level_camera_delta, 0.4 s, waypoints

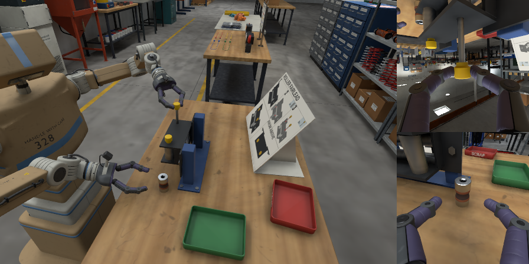R -170 567 527, 96 28 10, 10 0 -100, 65, tips 0 -41 146, 0 41 147. L -73 403 753, 47 41 -78, 86 -1 52, 19, tips 0 17 145, 0 -18 146. Base. Camera 627, 1 57 82, 100 -3 0

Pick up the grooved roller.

R540521505500500500486t500507500i500493500 L500539500500500500485t500474487i500537479 B500500500
